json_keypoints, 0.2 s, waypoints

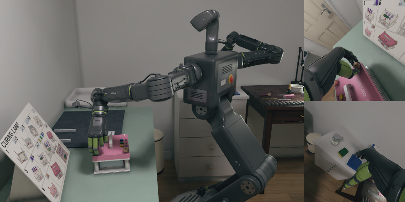R 219 -565 259, 2 -1 -100, 74 -67 2, 96, tips 15 -12 123, 21 106 124, 4 106 125, -13 107 122, -28 104 102. L 177 657 106, 0 0 -100, 62 -78 0, 15, tips 15 -31 125, 24 -62 126, 6 -59 125, -10 -43 56, -22 -42 51. Base. Camera -670 1340 661, 60 -74 -31, -78 -62 -2
{"right": {"points": [217.1, -563.3, 378.7, 176.2, -525.9, 257.5, 262.6, -603.3, 260.0], "thumb": [15.0, -12.1, 123.1], "index": [21.1, 105.7, 124.2], "middle": [4.0, 106.3, 125.3], "ring": [-12.5, 106.7, 121.6], "little": [-28.2, 104.4, 102.2]}, "left": {"points": [177.6, 656.4, 226.1, 188.4, 643.1, 106.0, 166.5, 670.7, 106.2], "thumb": [15.3, -30.8, 124.6], "index": [24.1, -62.4, 125.5], "middle": [6.2, -59.5, 125.0], "ring": [-10.4, -42.8, 56.1], "little": [-22.0, -41.7, 50.6]}, "base": [0.0, 0.0, 0.000]}

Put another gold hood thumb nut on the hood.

{"right": {"points": [216.9, -563.4, 378.7, 176.0, -525.9, 257.5, 262.4, -603.3, 260.0], "thumb": [14.9, -12.0, 123.1], "index": [21.1, 105.6, 124.3], "ring": [-12.6, 106.7, 121.6]}, "left": {"points": [177.6, 656.9, 226.5, 180.6, 647.5, 106.5, 174.8, 667.2, 106.5], "thumb": [18.0, -48.6, 118.6], "index": [21.9, -52.8, 122.6], "middle": [6.1, -51.7, 121.5], "ring": [-10.7, -42.5, 56.0], "little": [-21.6, -41.7, 50.5]}, "base": [0.0, -0.1, 0.000]}
